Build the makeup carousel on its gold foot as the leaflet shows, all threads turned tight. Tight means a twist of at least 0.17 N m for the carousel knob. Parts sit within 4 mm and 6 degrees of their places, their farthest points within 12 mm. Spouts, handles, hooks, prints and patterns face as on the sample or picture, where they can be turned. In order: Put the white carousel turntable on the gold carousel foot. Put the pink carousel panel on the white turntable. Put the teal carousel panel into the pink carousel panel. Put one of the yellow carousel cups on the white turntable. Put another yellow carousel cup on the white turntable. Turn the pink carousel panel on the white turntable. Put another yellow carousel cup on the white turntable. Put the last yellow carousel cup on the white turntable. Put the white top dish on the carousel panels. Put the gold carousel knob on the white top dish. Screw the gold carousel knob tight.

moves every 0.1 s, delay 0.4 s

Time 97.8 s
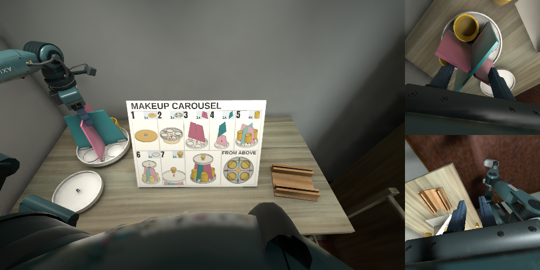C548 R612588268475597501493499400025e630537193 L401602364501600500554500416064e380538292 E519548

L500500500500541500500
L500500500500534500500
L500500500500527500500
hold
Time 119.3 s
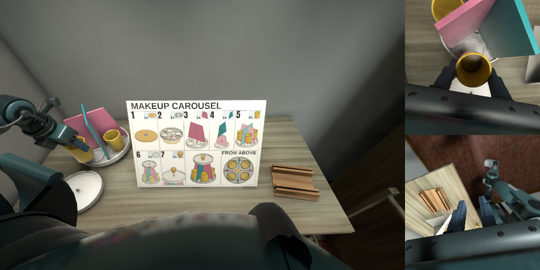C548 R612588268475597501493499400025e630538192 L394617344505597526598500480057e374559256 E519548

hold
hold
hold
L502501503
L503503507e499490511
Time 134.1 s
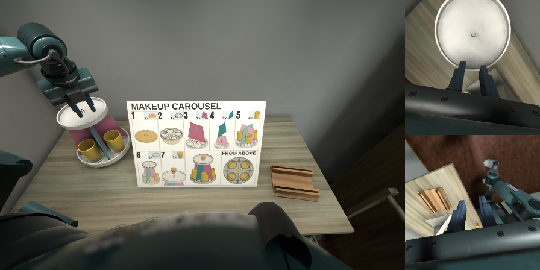C548 R612588268475597501493499400025e630538193 L415587353485597519576499565032e376536284 E519548

L542519470498501498500
L542521470498501498500e512506525
L541523472497501498500e516505529
L541525474497501498500
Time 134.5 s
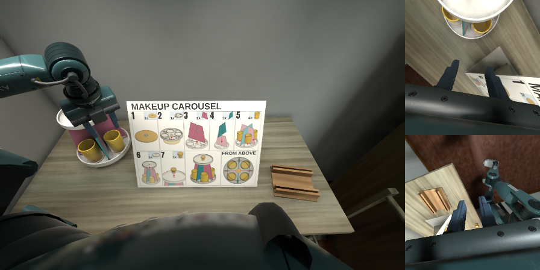C548 R612588268475597501493499400025e630538193 L433592338488598515577500564050e377537286 E519548

L540527475498500498500
L540527475498500498500
L539528475498501498500
L540527475498501498500e536522530
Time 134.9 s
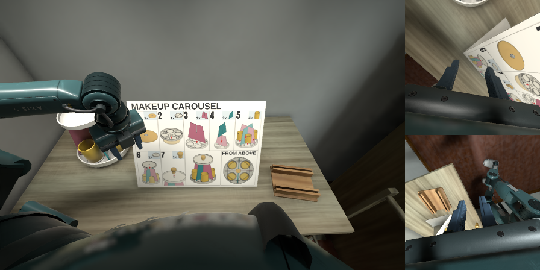C548 R612588268475597501493499400025e630538193 L451602326490599512578500563050e383540297 E519548

L541526474497501498500e540523528
L541525474497501497500e543524523
L541523474497501497500
L542522473497501498500
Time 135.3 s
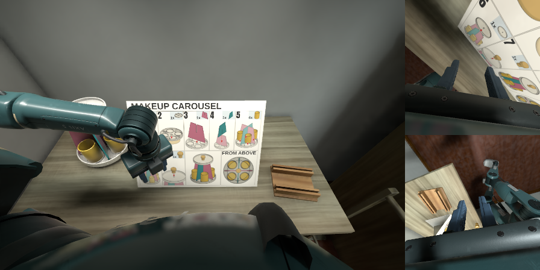C548 R612588268475597501493499400025e630538193 L469614314493599509578500562050e396547311 E519548

L541520473498501498500
L540518472498501497500
L534514476497501497500e538517502
L526510483e529511501
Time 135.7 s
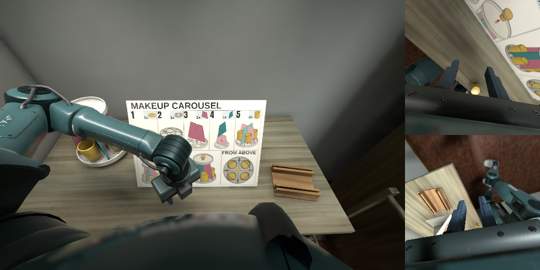C548 R612588268475597501493499400025e630538193 L487624303497600505579500561050e415558322 E519548

L516505490499501499500
hold
L501500499
hold
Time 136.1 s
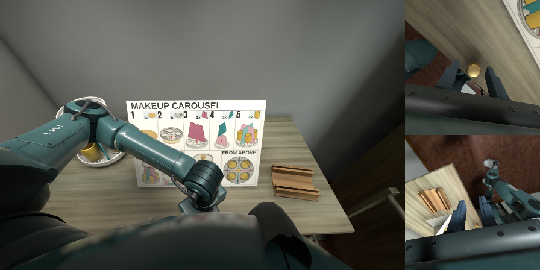C548 R612588268475597501493499400025e630538193 L503631292500600501580500560050e434569324 E519548

hold
L500506500
L500512500
L500517500
L501518500
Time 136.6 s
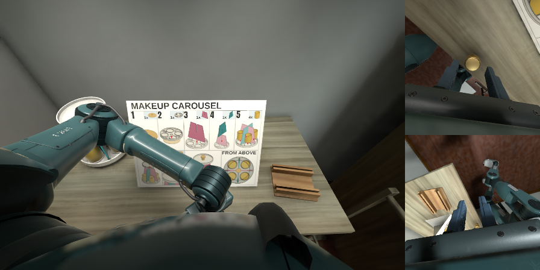C548 R612588268475597501493499400025e630538193 L506632290500600500580500560050e439571324 E519548

L501515500
L500510500
L500506500
hold
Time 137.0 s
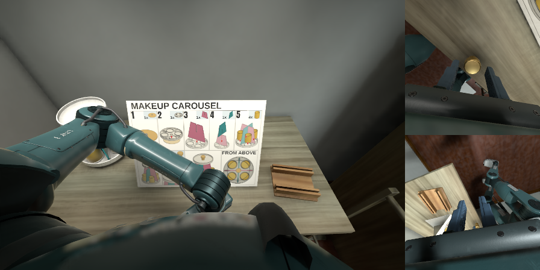C548 R612588268475597501493499400025e630538193 L506637290500600500580500560050e438573323 E519548

hold
L500500500500500500479
hold
hold
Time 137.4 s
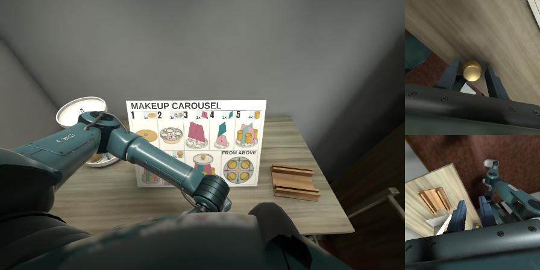C548 R612588268475597501493499400025e630538193 L506642290500600500580500560050e439575322 E519548

hold
hold
hold
L500500500500500500495
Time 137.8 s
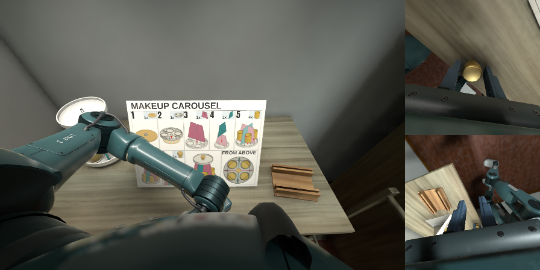C548 R612588268475597501493499400025e630538193 L506642290500600500580500560039e439575322 E519548

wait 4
R495501503500503501500 L500492500
R489502507500506502500 L500482501
R482503511501510504500 L500470507500498500500
R477504514501514505500 L501463515500497500500e496479510
R474505517501516506500 L501461523500496500500e494475511
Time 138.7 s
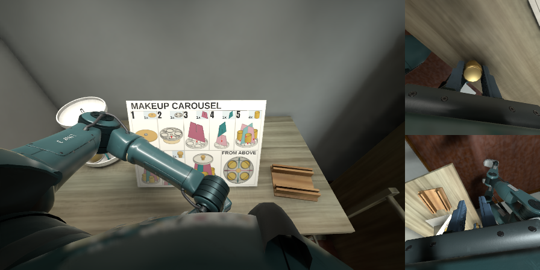C548 R612588269474597501492499400025e630538193 L506641290500600500580500560032e439575322 E519548

R472505518502516506500 L502460529500495500500e493474510
R472504518503517506500 L502460531500494500500
R473504518503517505500 L502460532500494500500
R473505519503517505500 L501461533500494500500
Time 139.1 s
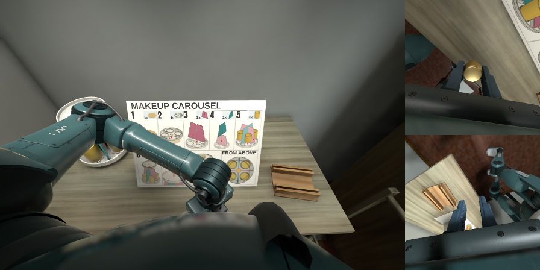C548 R603589274469595507475499403025e630537195 L506628294501600500578499562032e438570324 E519548

R473505519503516505500 L501462533500494500500
R470506521504517505500 L501461533500494500500
R466506523504517505500 L501461532500494500500
R463506524504517505500 L500462533500494500500
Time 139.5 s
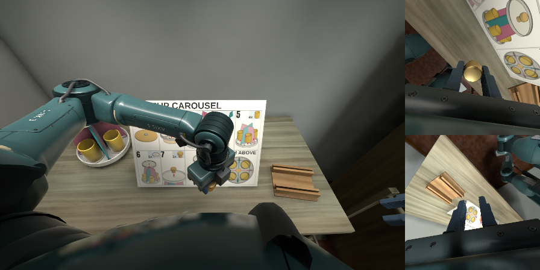C548 R591591282465592519452500412025e632536199 L507610308501600500573499568032e434559328 E519548

R463506525504517504500 L500462534500494500500
R464506526505517504500 L500462534500494500500
R465507526506517504500 L500462533500494500500e503471502
R465506526506517503500 L499464535501494500500e504467502
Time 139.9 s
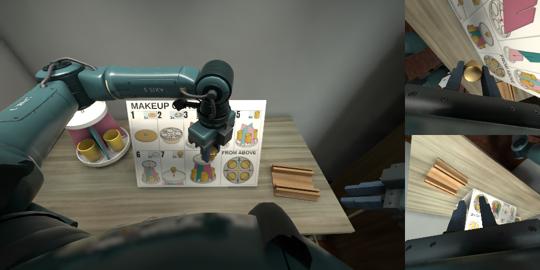C548 R577594291465588532432500427025e633536207 L507593322501600500566499575032e432549330 E519548

R465506526505517503500 L499466538501495500500e503468500
R465506527506517503500 L499472541500495500500e508472500
R467507526506517502500 L500477544500495500500e511480500
R468504525506516502500 L501483547501496500500
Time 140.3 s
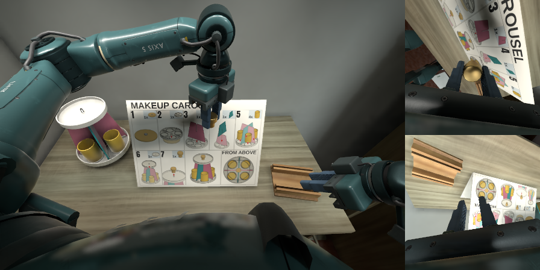C548 R562597302470583547416500446025e633536225 L507576336501600499560500580032e433539331 E519548

R470504524506516502500 L501490549501497500500
R476504518505513502500 L501497548
R483503512504508501500 L501502545501499500500
R492501506502504500500 L501505534
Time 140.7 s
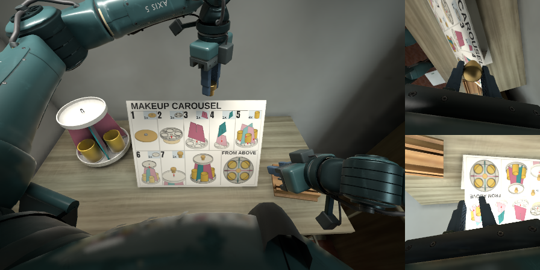C548 R546600314481578559405501468025e627543249 L507565354501600499554500584032e436528331 E519548

L501505523
R500500500 L501504512
hold
hold
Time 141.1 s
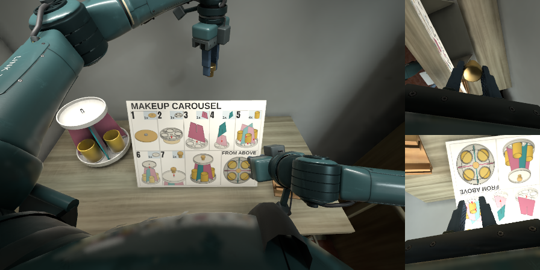C548 R537601321489574567401500484025e616551265 L507564374501600499551501586032e446526331 E519548

hold
B500502503
B498506512
B496513524
B494519536
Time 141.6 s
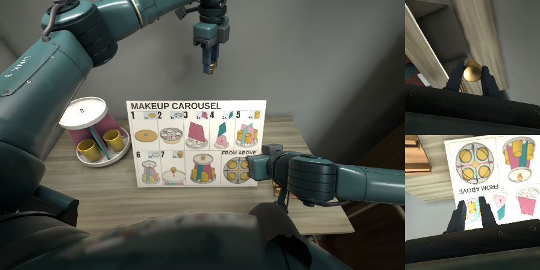C548 R537601321490574567401500485025e615552266 L508565378501600499552500586032e450526332 E519548

B492525546
B490529555
B489532560
B488533563
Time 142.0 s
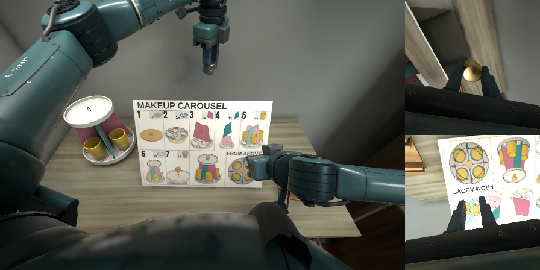C548 R537601321490574567401500484025e614552266 L508565378501600499552500586032e449526332 E519548

B488533562
B489532561
B490528555
B492524547
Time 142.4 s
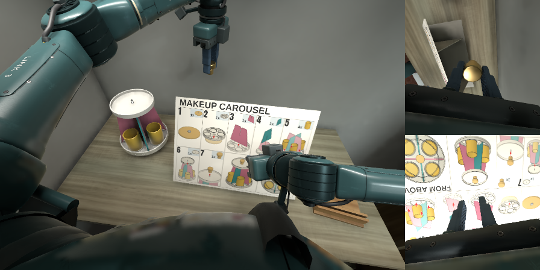C548 R537601321490574567401500484025e615552266 L508565378501600499552500586032e450526332 E519548

B494520538
B496514526
B498507513
hold
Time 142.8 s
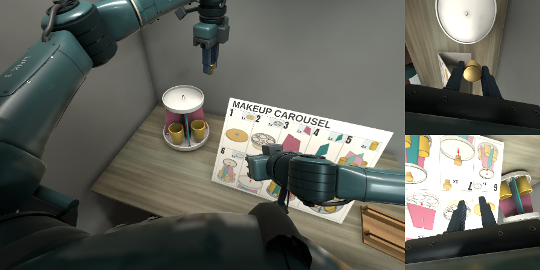C548 R537601321490574567401501484025e616552265 L508565378502600499552500586032e451526331 E519548

hold
hold
hold
hold
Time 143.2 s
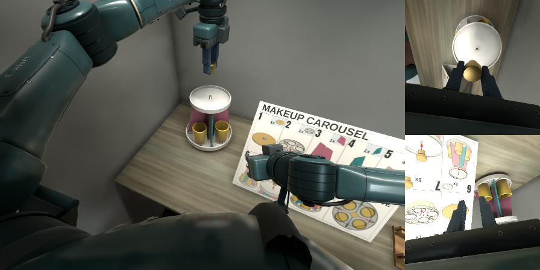C548 R537601321490574567401501485025e616552266 L508565378502600499552500586032e451526332 E519548

hold
R499500501 L500501500
R495502507501500500500 L500506501
R490504514502501500500 L500513502
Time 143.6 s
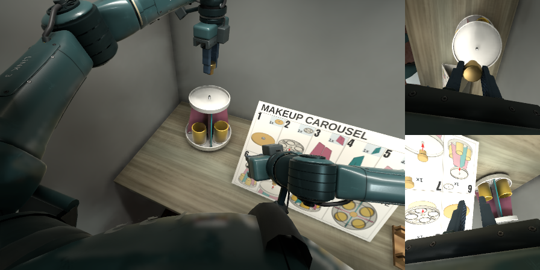C548 R537601321490574567401501484025e615552266 L508565378501600499552500586032e450526332 E519548

R484507524504501501500 L501523504
R478508532505501501500 L501531505
R474510537505501501500e471511523 L502534505499500500500
R473510539506501501500e469510522 L501532505
